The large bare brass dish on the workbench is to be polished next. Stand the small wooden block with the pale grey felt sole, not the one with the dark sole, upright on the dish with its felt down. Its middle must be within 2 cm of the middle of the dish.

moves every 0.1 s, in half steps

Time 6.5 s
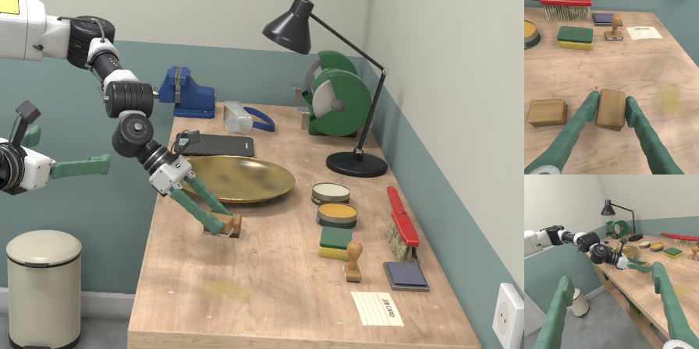C520 R431618584538513591590516460124e342651497 L495675652576561477471500404038e411607739

L509452581500494500500e488464559
L510466592500492500500
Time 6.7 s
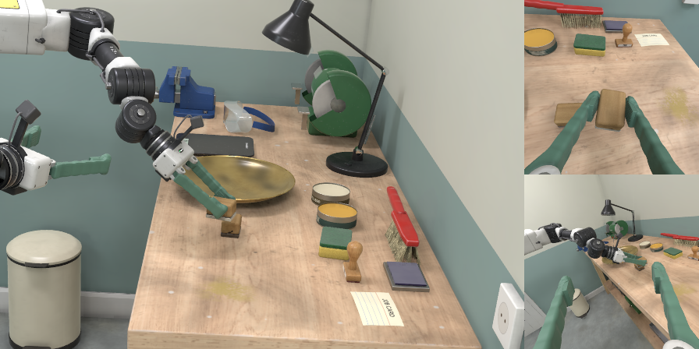C520 R431618584538513591590516460124e342651497 L496670662577561479473500404038e410603745

L509478598499490502500
L508486600500488500500
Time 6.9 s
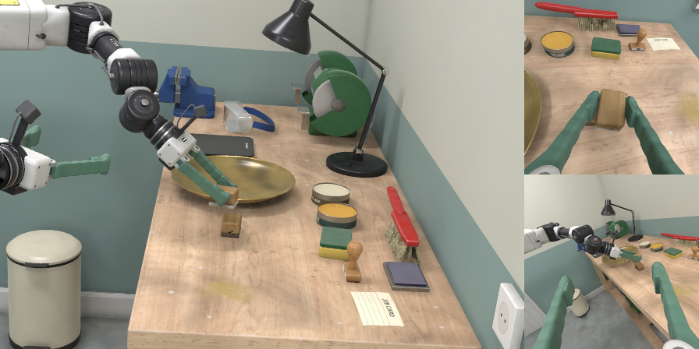C520 R431618584538513591590516460124e342651496 L497668673577561482477499403038e407601753

L509490598502488501500
L509494598502488501500
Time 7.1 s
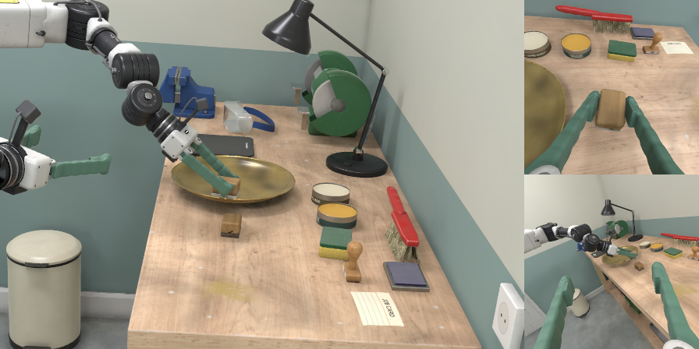C520 R431618584538513591590516460124e342651496 L498668681578561484480500402038e404600760

L510498601500488500500e471488557
L510502601500488500500
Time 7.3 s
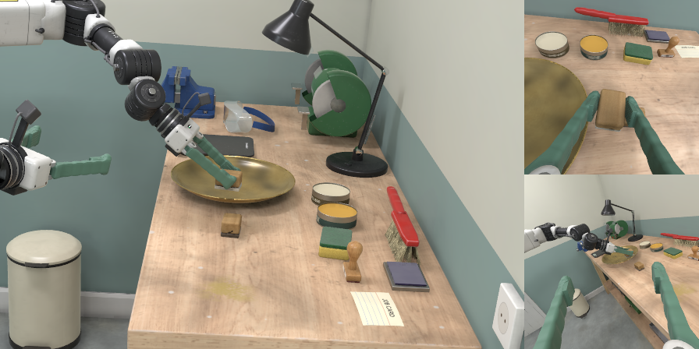C520 R431618584538513591590516460124e343651496 L499667695578561489486500401038e401599766

L508502600500488500500
L508506600499488502500
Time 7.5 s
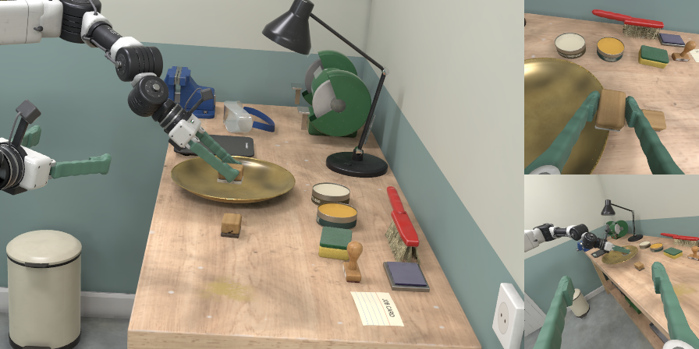C520 R431618584538513591590516460124e343651496 L500668706579561492491500400038e398599772

L508510600500488500500
L511512599502490501500
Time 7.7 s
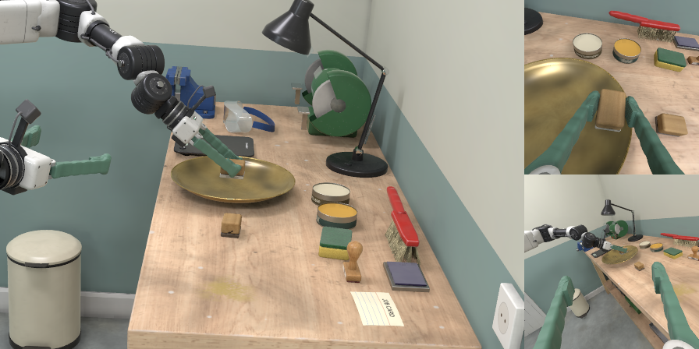C520 R431618584538513591590516460124e343651496 L501669717579561496495500400038e394600777

L510516597500492500500e467502539
L508524591500494500500e468504538
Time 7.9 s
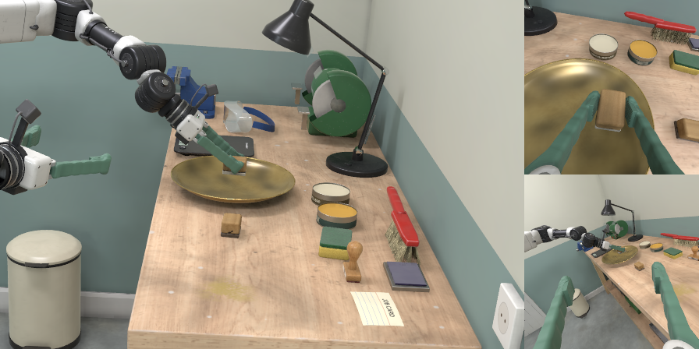C520 R431618584538513591590516460124e342651497 L502670725579562498497500400038e391600781

L506530581e471510530
L503532557500498500500
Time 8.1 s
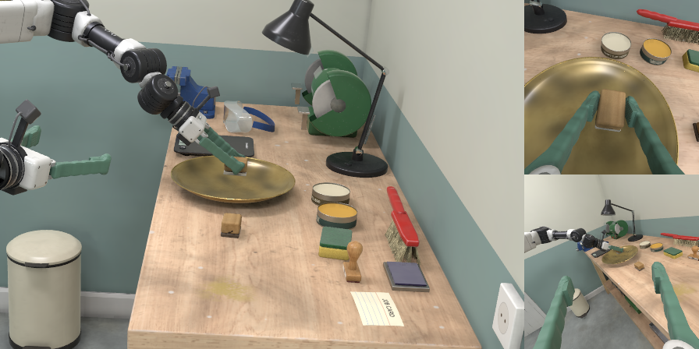C520 R431618584538513591590516460124e342651497 L502674734578562499498500400038e387601785

L503526535
L500516513
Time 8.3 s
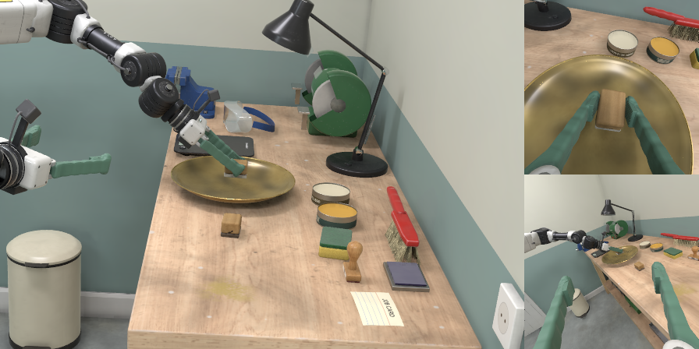C520 R431618585538513591590516460124e342651497 L503677739579562499499500400038e386602786

L500504504
hold
hold
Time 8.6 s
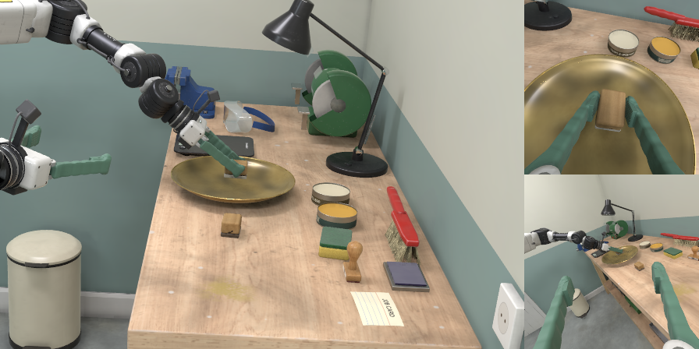C520 R431618584538513591590516460124e342651497 L503677739579562499499500400038e386603786

L499512502
L498526504
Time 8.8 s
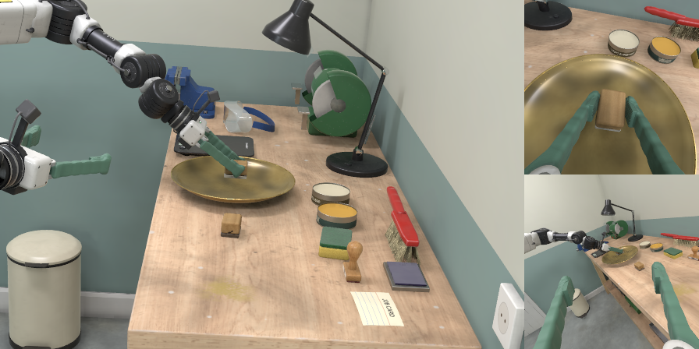C520 R431618584538513591590516460124e342651497 L502678739579562499499500400038e386603786

L498534504
L497536501
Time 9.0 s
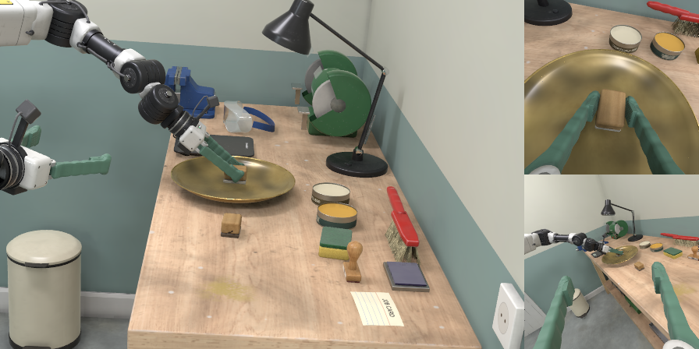C520 R431618584538513591590516460124e342651497 L502682739579562499499500400038e386605786

L497532501
L499522502
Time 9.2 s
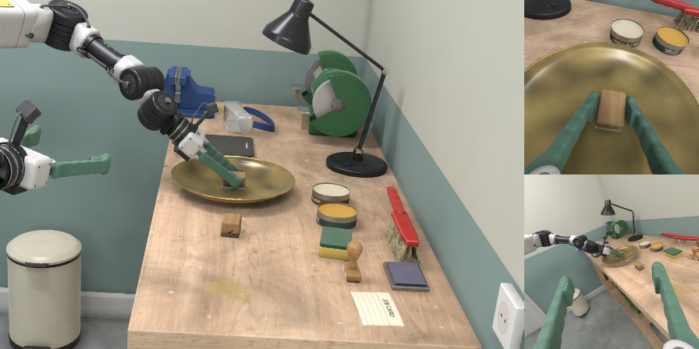C520 R431618584538513591590516460124e342651497 L502685739579562499499500400038e386607785

L500512500
hold
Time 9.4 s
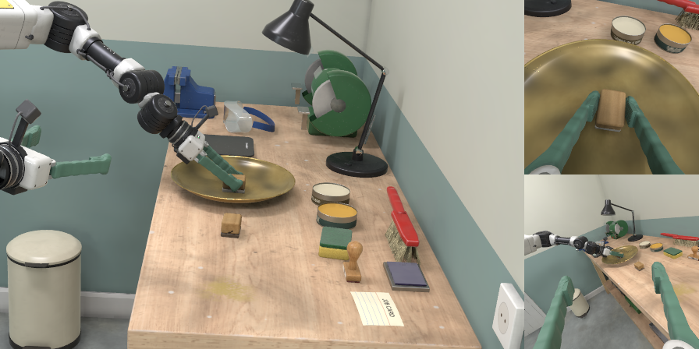C520 R431618584538513591590516460124e342651497 L502687740579562499499500400038e386608785

hold
L500500500500500500536
hold
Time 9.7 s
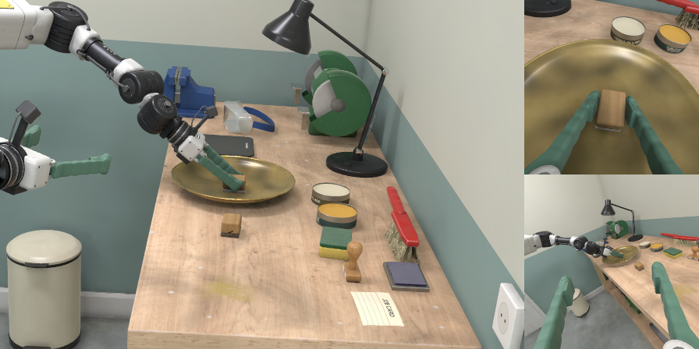C520 R431618584538513591590516460124e342651497 L502687740579561499499500400038e386608785

hold
hold
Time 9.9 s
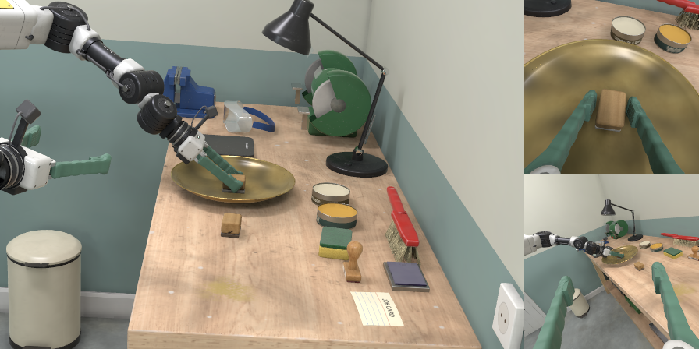C520 R431618584538513591590516460124e342651497 L502687740579561499499500400055e386608785

L501500498
hold
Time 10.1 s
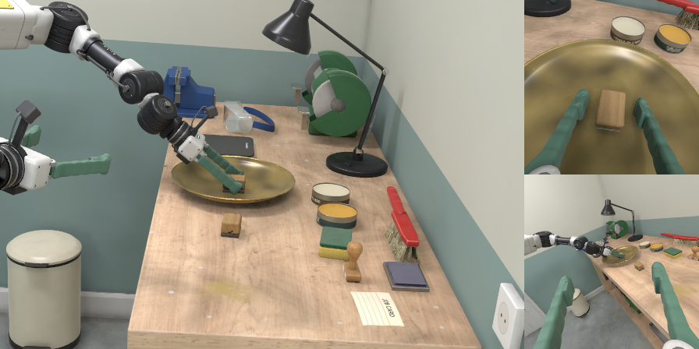C520 R431618584538513591590516460124e342651497 L502687740579561499499500400074e386608785

hold
hold
L497498501
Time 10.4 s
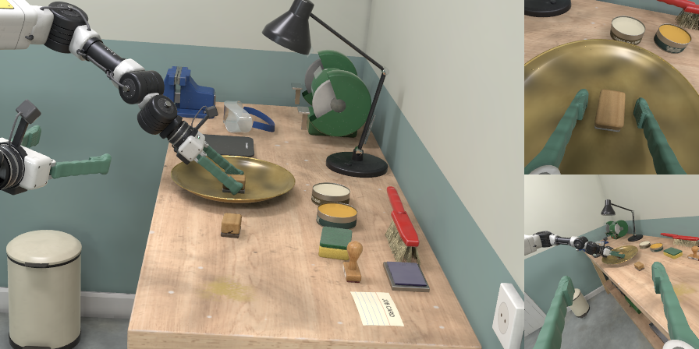C520 R431618584538513591590516460124e342651497 L502687739579561499499500400074e386608785

L491486500
L484470501
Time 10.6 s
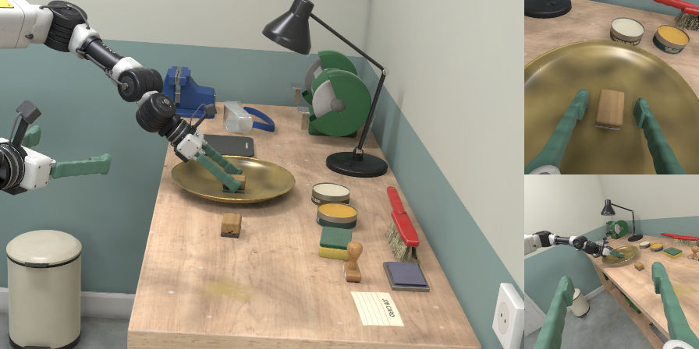C520 R431618584538513591590516460124e342651497 L501685739579561499499500400074e385607786

L470450501
L457438501e475462528
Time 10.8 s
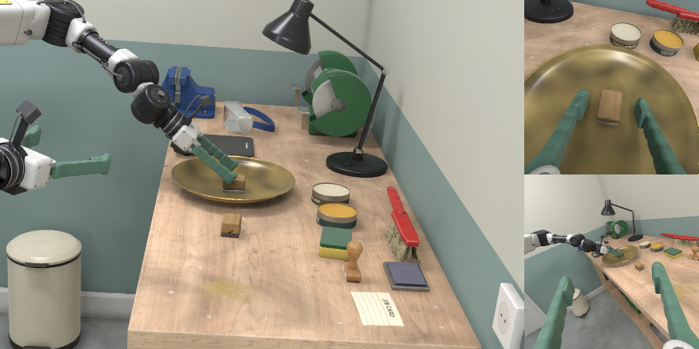C520 R431618584538513591590516460124e342651497 L497679739579561499499500400074e383605788

L450428502
L444426501
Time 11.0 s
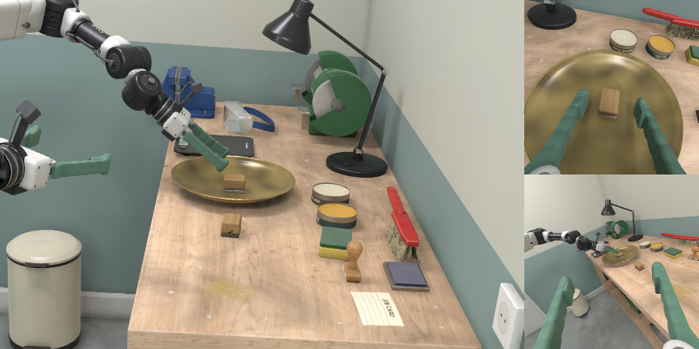C520 R431618584538513591590516460124e342651497 L493673740579561499499500400074e379600792

L444428501
L445436502
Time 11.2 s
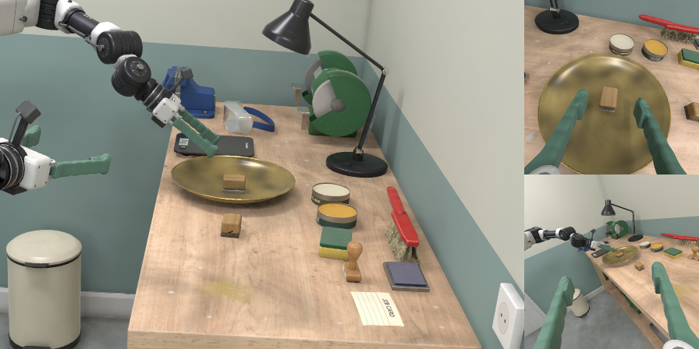C520 R431618584538513591590516460124e342651497 L485663740579561499499500400074e375597796

L457452501
L472468502
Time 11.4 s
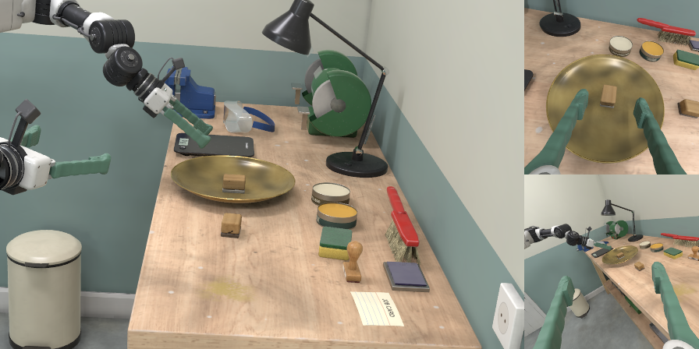C520 R431618584538513591590516460124e342651497 L480658740579561499499500400074e372595798

L487486500
hold
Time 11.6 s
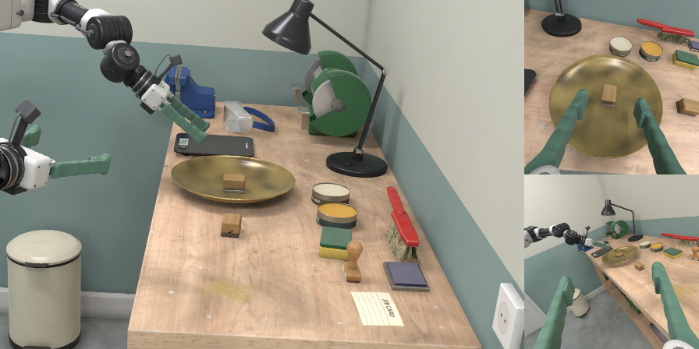C520 R431618584538513591590516460124e342651497 L479657740579561499499500400074e371594799

L501500498
hold
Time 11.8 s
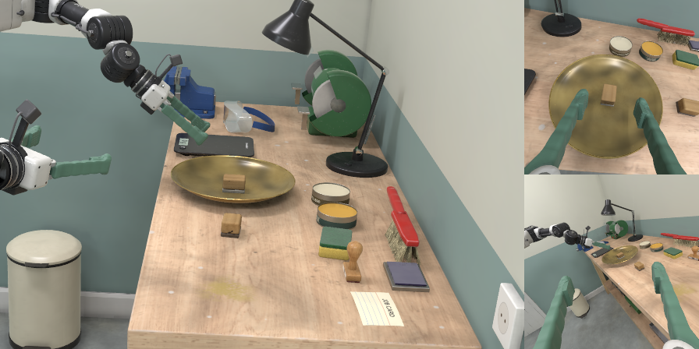C520 R431618584538513591590516460124e342651497 L480657740579561499499500400074e371594798

hold
L500500500
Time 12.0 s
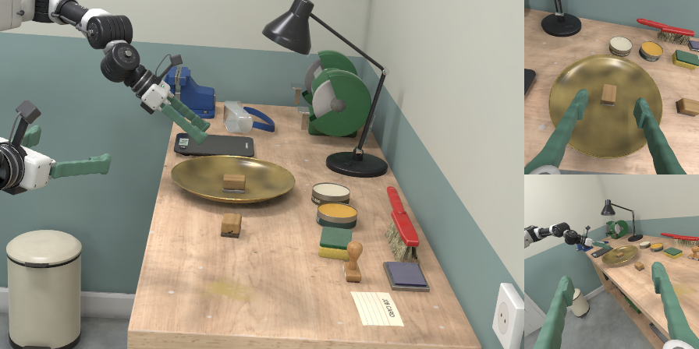C520 R431618584538513591590516460124e342651497 L479657740579561499499500400074e371594798

hold
hold
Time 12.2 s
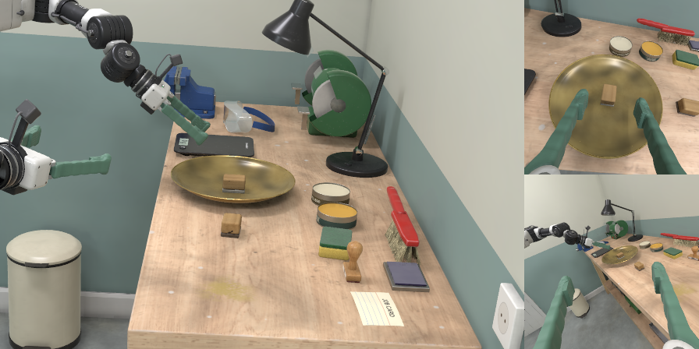C520 R431618584538513591590516460124e342651496 L480657740579561499499500400074e371594798

hold
hold
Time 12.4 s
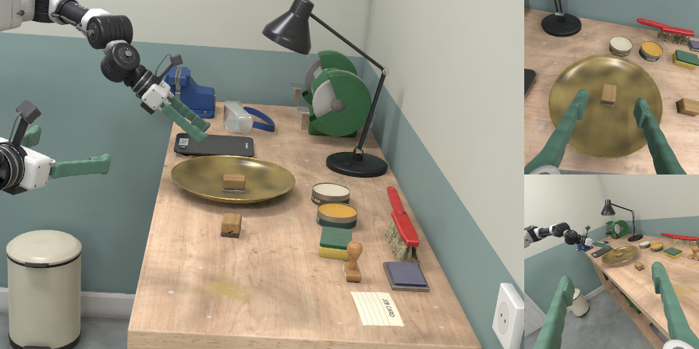C520 R431618584538513591590516460124e342651496 L480657740579561499499500400074e371594798

done
